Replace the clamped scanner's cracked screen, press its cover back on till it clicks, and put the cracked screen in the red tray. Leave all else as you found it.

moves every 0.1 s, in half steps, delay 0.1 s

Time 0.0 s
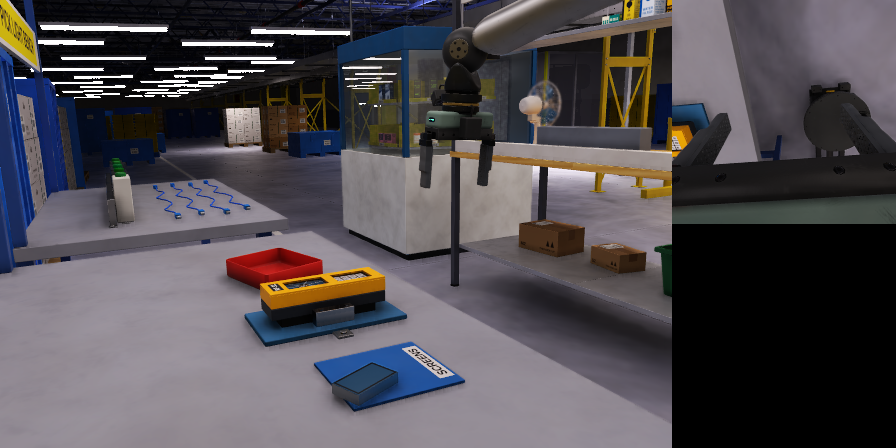C512 R552537498493600503593505536110e631454451

hold
R496500498503498500500
R492502496507494503500
R485504489512488506500
R476504483517482507500
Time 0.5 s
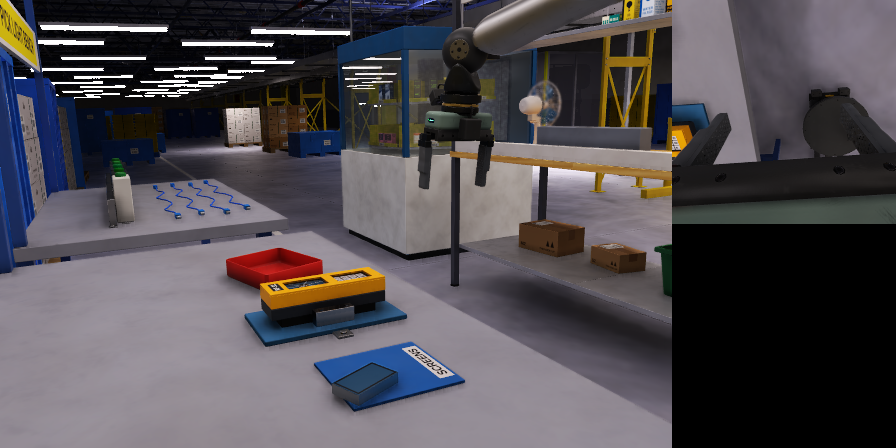C512 R551537497492599506592505540110e631453450

R469504481523476508500
R466504480526474508500
R466504480527474510500
R463504480525474511466
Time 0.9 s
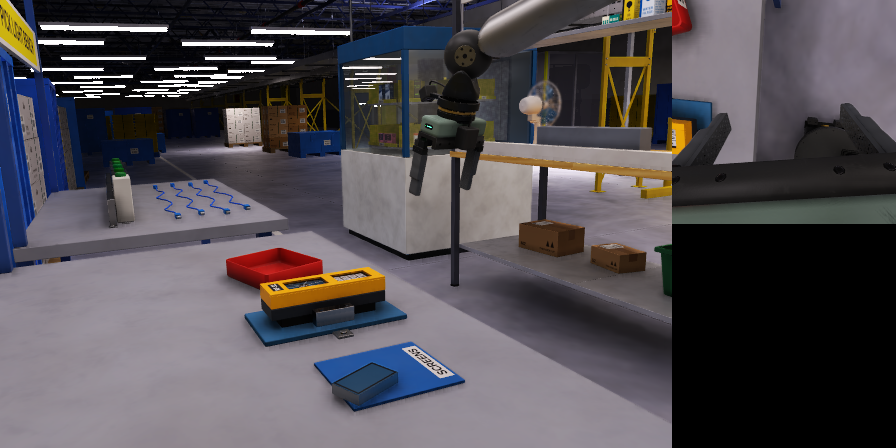C512 R544538493483596522583502556110e631451444

R464504477525474511500
R464504477525474511500
R462502475524472512500
R461504476522472514500
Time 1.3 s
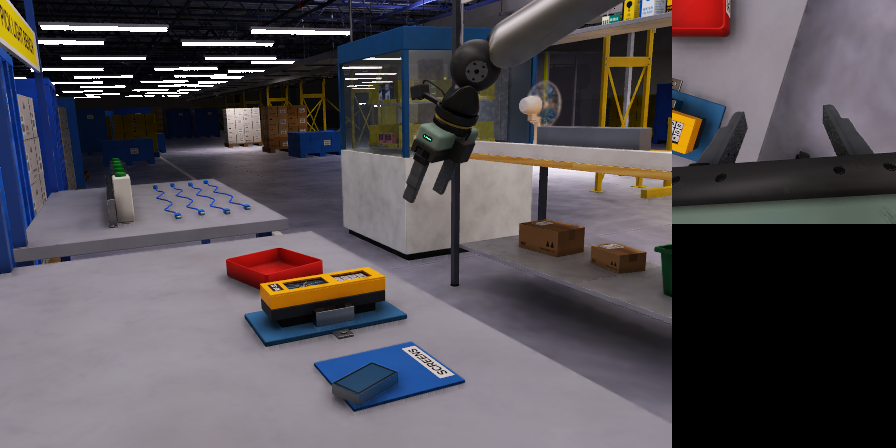C512 R536539488469588535569496572076e630449437

R460504472521472515500
R460504472518472514500
R460502472516470515500
R458504469516468515500
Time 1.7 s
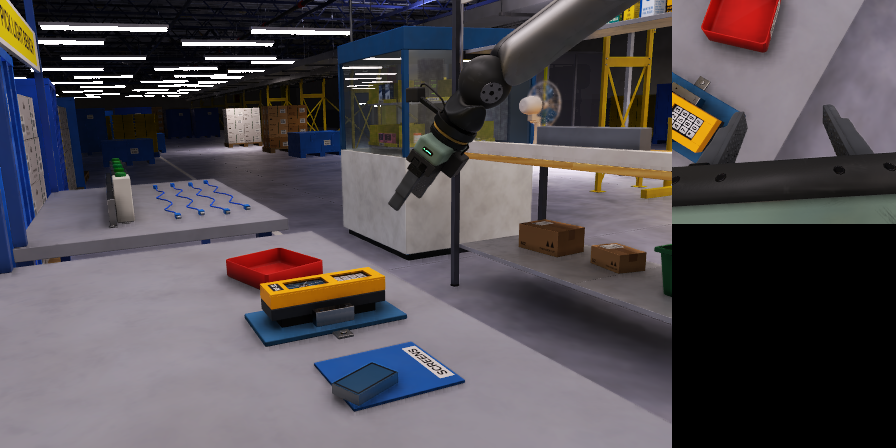C512 R527540482452578539553491585076e629448433

R461504469513470515500
R465502471508474514500
R470504475504476512500
R478506479501482509500e480500482
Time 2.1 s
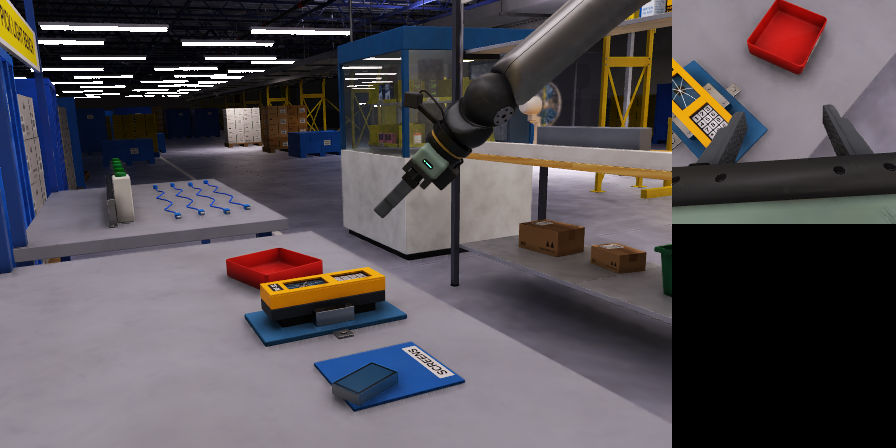C512 R519540475435569532534488593076e627448432

R485506486501488504500e478500474
R489498488501490504500e484500475
R491496494501492504500e489500485
R490500493501492504500e491500494
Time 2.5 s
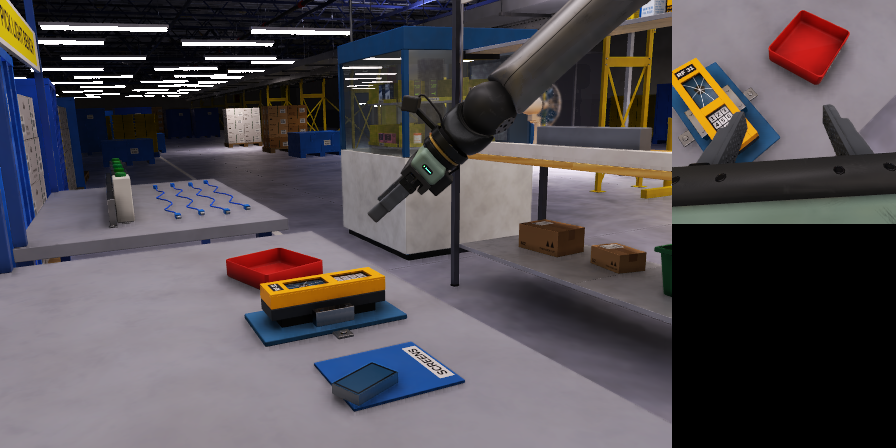C512 R515541472429566526525489596076e623449427

R490502493501492504500e492502499
R490500493500492503500e493502500
R489500491500490503500e492502503
R478504479499480506500e487504512
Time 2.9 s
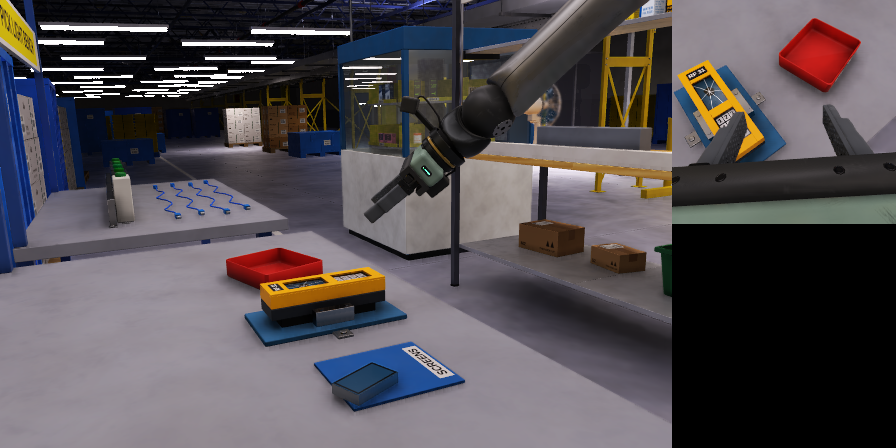C512 R513541470426564521519490598076e621449426

R467506467496470508500
R463506463494464505500
R465506461493462500500
R467508462492462496500
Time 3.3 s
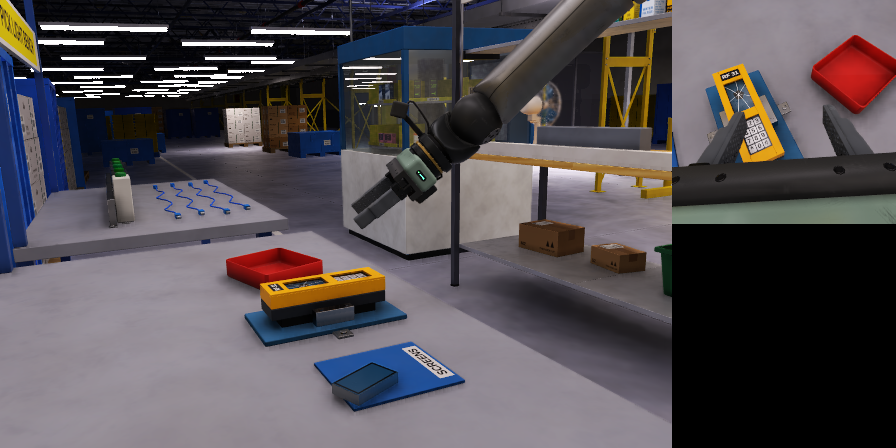C512 R506542463421562501496493600076e617450430

R470510465494464492500
R475508469496466488500
R479508471498470484500
R486508481501478487500
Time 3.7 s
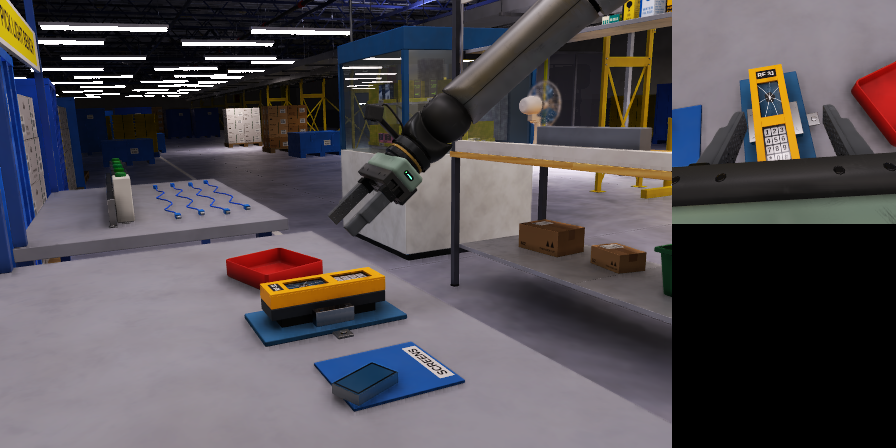C512 R499544455429567478469499595076e609454435

R492504489501486492500
R496500495
hold
R500500500500500500500
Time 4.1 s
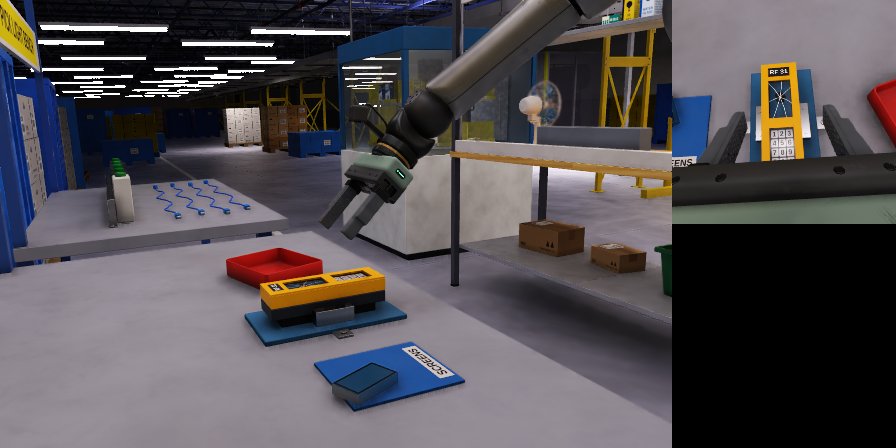C512 R498545453435571472461500592076e605456436

hold
R500502500
R495512496
R486526491
R474546482500500503500
R467564475498502504500
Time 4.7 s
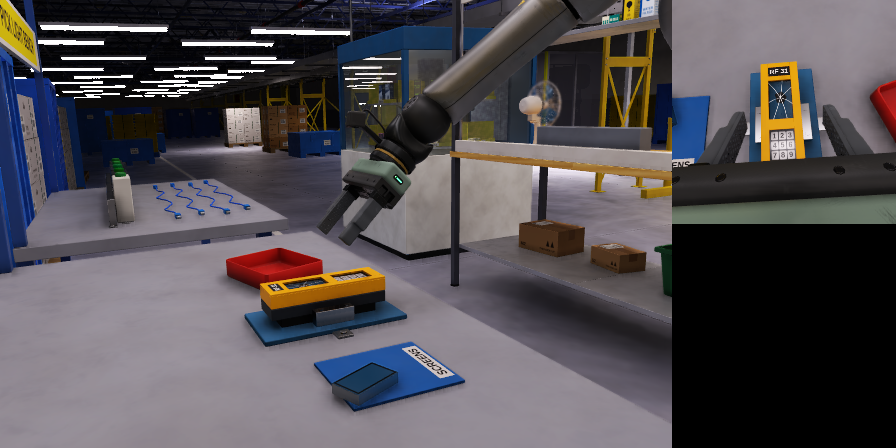C512 R496548452435571472461500592076e603457437

R476566483
R490554493
R497540500
R497532500
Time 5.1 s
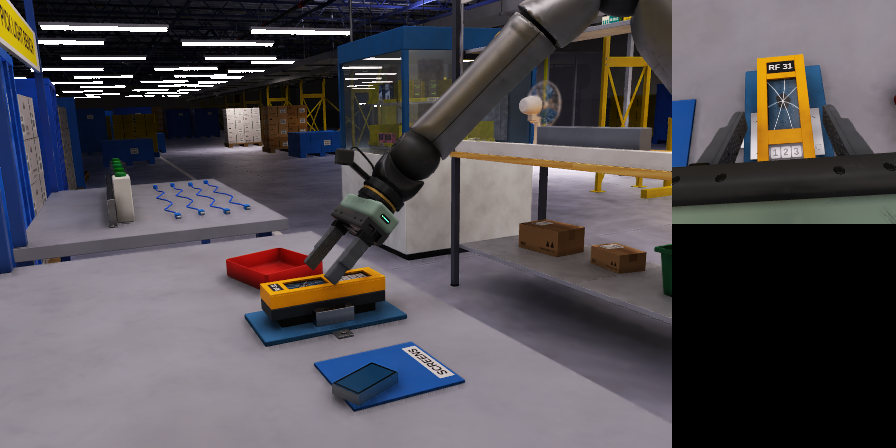C512 R491561448434570472461500592076e595462441

R500518500
hold
R500500500
R500500500500500500473
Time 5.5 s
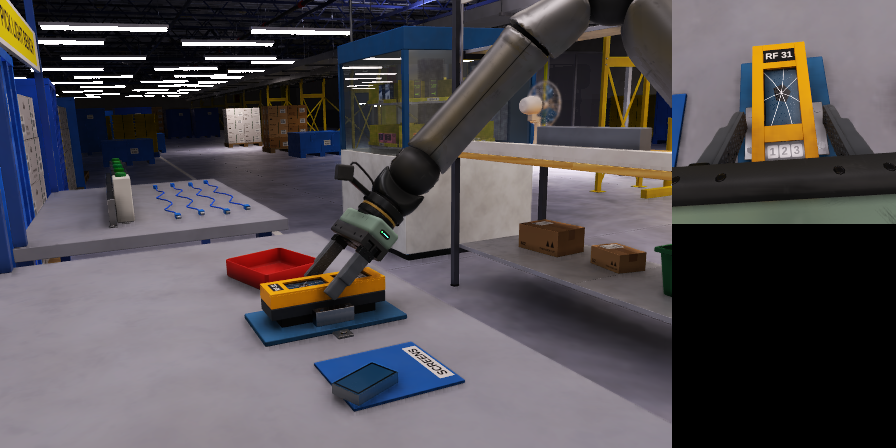C512 R491566448434570472461500592076e593464443

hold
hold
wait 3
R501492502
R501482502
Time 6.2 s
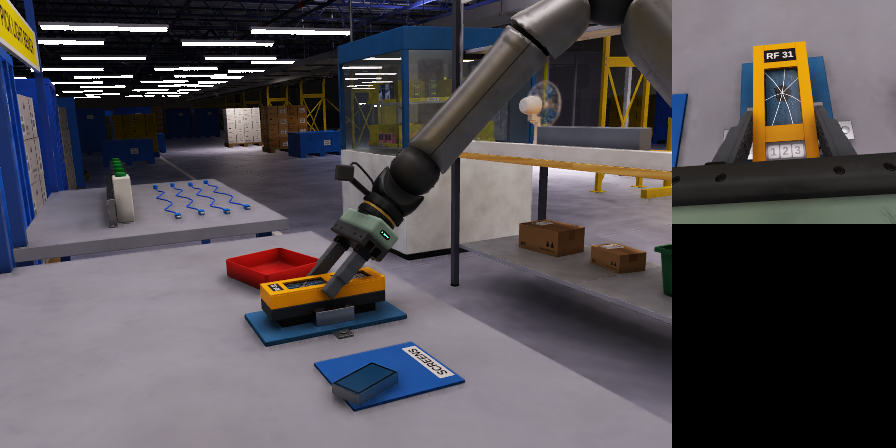C512 R491566448434570472461500592057e593464443

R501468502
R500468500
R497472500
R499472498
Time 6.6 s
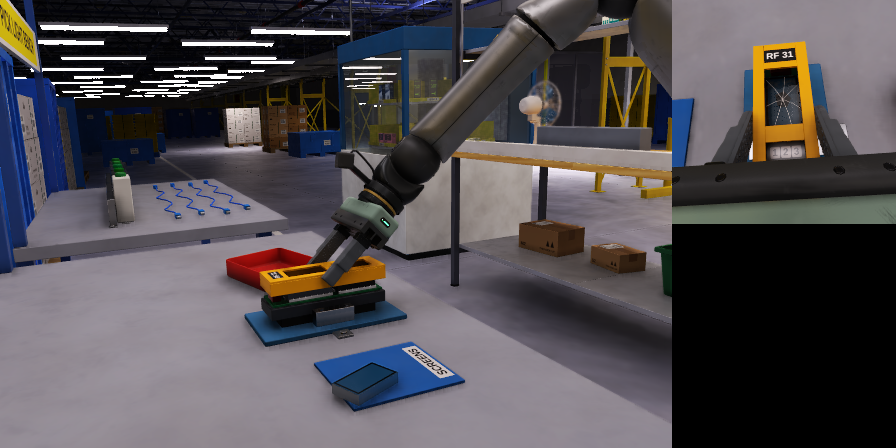C512 R491561448434570472462500592058e596462441

R502484499
hold
R500500500500500500490
hold
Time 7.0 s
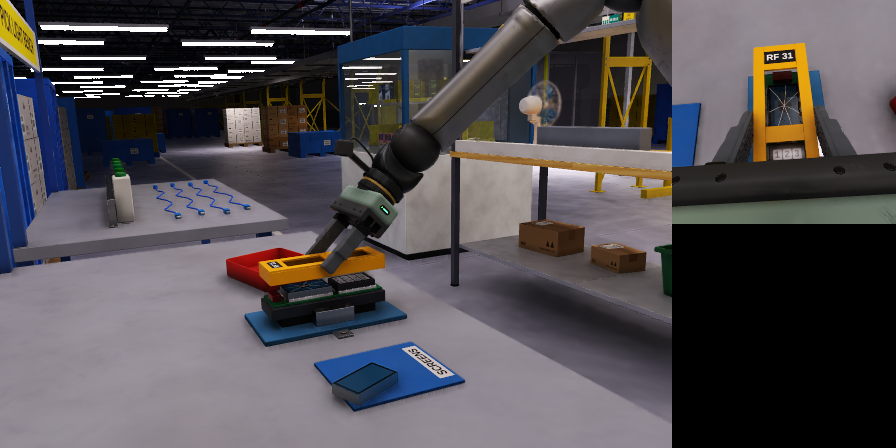C512 R491557448434570472461500592057e597461439

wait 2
R493498490
R484496477
R471496457
R459496440
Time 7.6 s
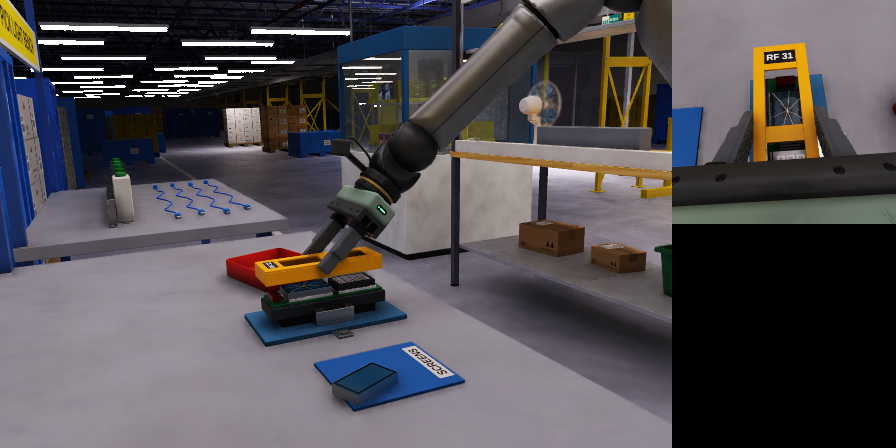C512 R489556446434570472461500592057e596461438

R450498427
R447502423
R445506421
R445512421
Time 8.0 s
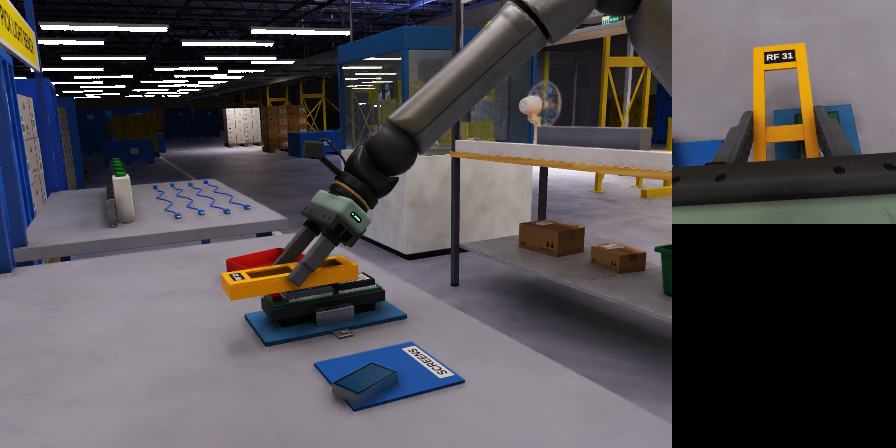C512 R479556431434570472461500592057e590463432

R447520423
R449528426e455532478
R452542431
R459552440
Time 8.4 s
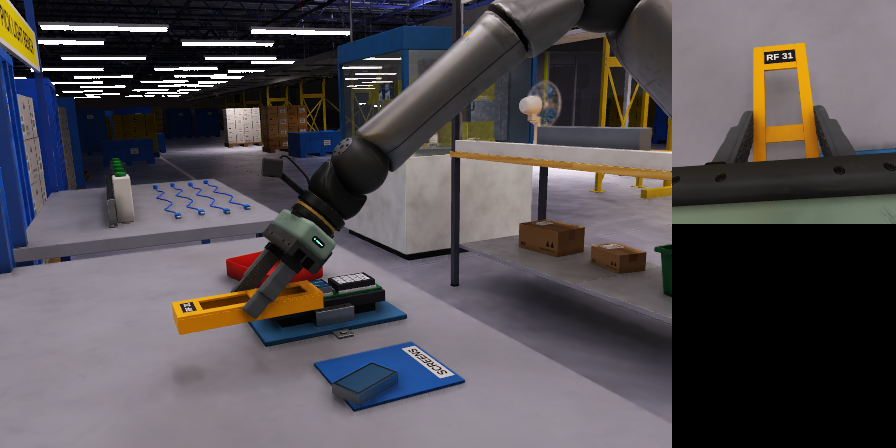C512 R467561413434570472461500592057e581469426

R474556460
R486552481
R494538495
R499524498500500500519
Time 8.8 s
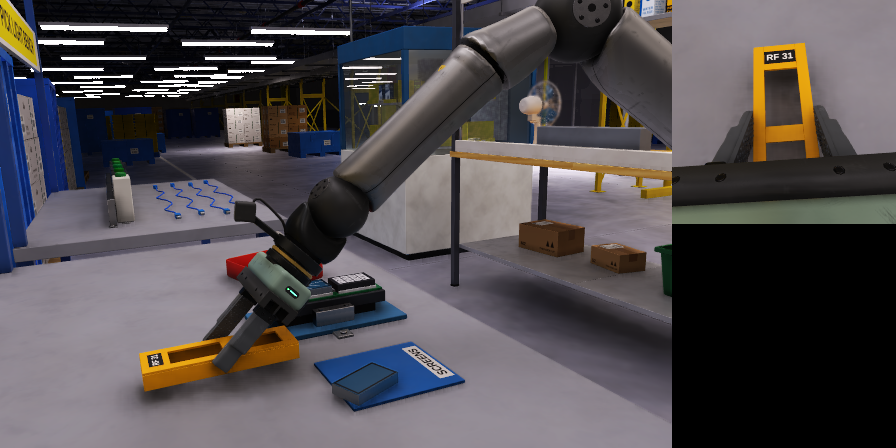C512 R460573404434570472461500592057e572478425

R503510500
hold
hold
hold
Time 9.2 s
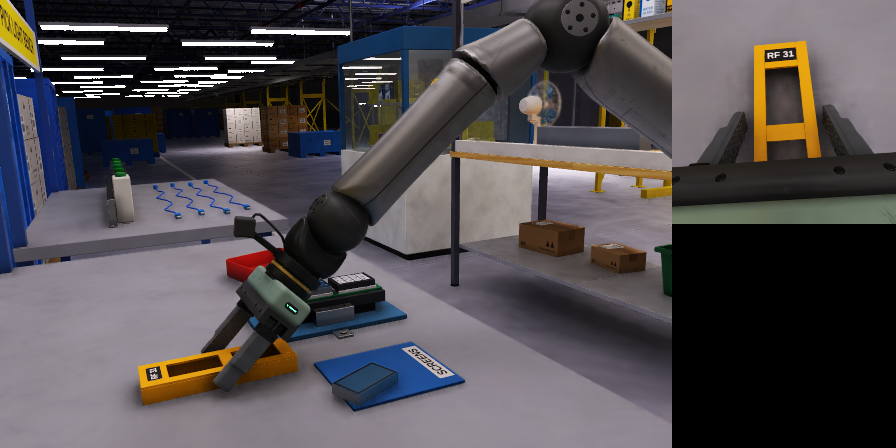C512 R460576404434570472461500592076e570480427

hold
R500486500
R501470504
R511452519
R525440538
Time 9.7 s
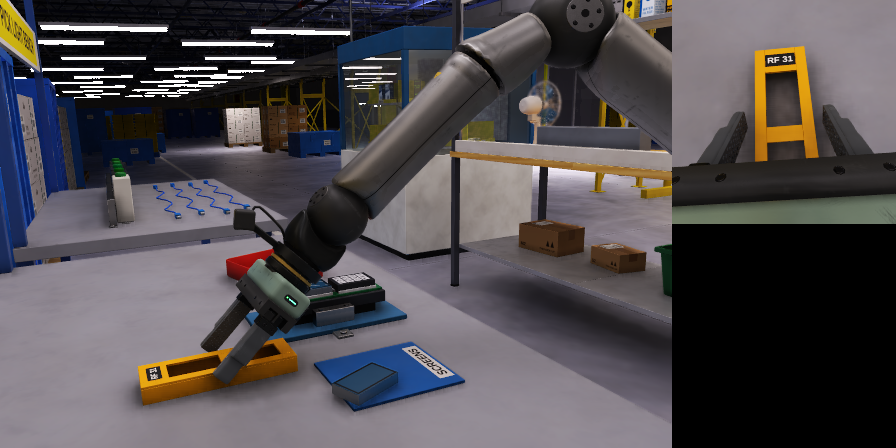C512 R461573404434570472462500592076e572478425

R538442559
R545452573502500499479
R549462581
R551468581
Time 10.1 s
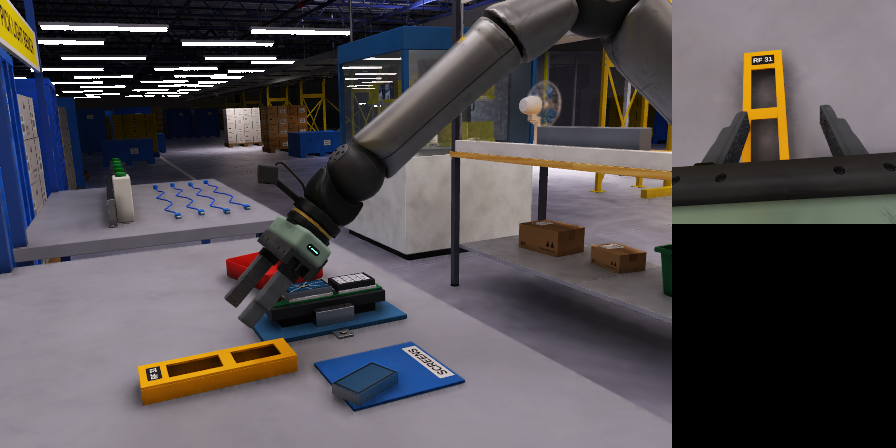C512 R468560416434570473462500592055e582468427

R551476584499500498500
R551482584
R550496580
R545508573
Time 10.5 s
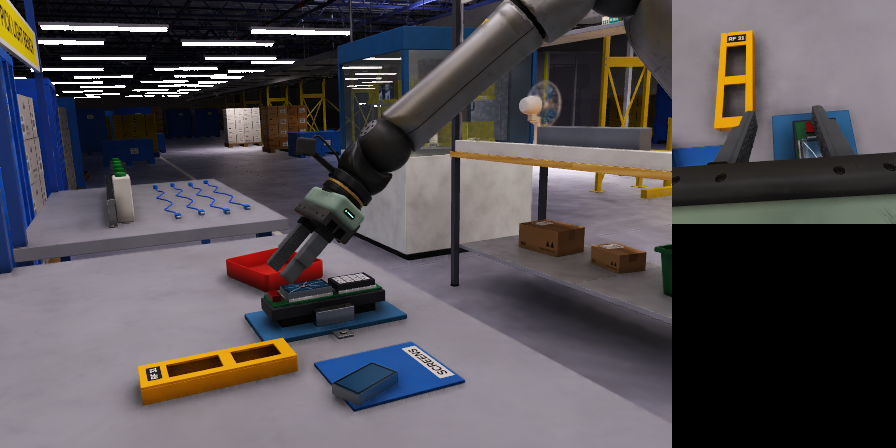C512 R480554435434570473462500592055e591463433

R530516548
R514522522e501506519
Re498506511
R501504502502500499500
